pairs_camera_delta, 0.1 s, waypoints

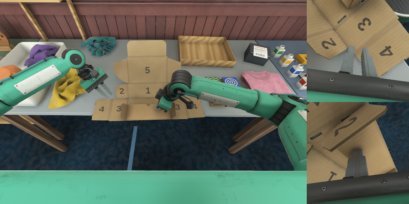R 21 24 660, -36 44 82, -30 78 -55, 0. L -221 -37 669, 42 63 65, -70 68 -21, 14. Base. Head 0 54. Camera 1342, 0 -59 -81

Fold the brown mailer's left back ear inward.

R: position x=-1 y=+7 z=+7 rotation rx=-0.5 ry=-0.5 rz=+0.1 | L: position x=-14 y=-17 z=+13 rotation rx=-8.1 ry=-1.7 rz=-15.8 | base forward=+0 left=+0 turn_left=+0.0 | head pan=+0.4 tilt=-0.1
